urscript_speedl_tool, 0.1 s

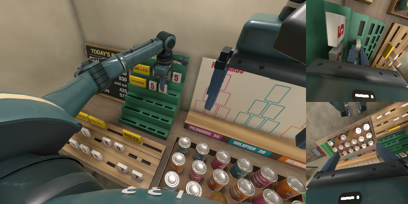R 144 153 133, 0 100 0, -83 0 56, 110. L 48 404 552, 0 100 0, -42 0 -91, 11. Base. Head 34 43. Camera 624, 0 68 73, 100 0 0

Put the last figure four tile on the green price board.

speedl(in_tool([0.000, 0.000, 0.000, 0.00, 0.00, 0.00]), a=5) # right
rq_move(0) # right
speedl(in_tool([0.000, 0.000, 0.000, 0.00, 0.00, 0.00]), a=5) # left
rq_move(204) # left
set_base([0.000, 0.000, 0.00])
set_head([0.00, 0.00])
